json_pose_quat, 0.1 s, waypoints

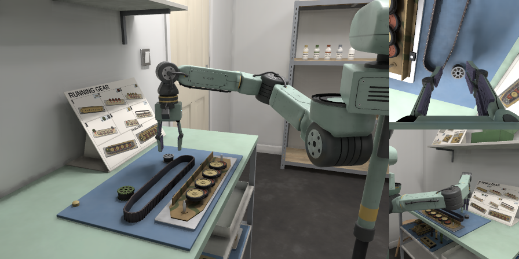R 721 -116 80, -1 1 -100, 95 32 0, 51. Base. Camera 302 706 417, 35 -89 -29, -93 -37 -1
{"arm": {"position": [0.721, -0.116, 0.080], "rotation": [0.006, -0.581, -0.814, -0.002], "gripper": 0.051}, "base": [0.000, 0.000, 0.000]}

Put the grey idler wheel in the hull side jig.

{"arm": {"position": [0.735, -0.127, 0.073], "rotation": [0.000, -0.587, -0.809, -0.001]}}
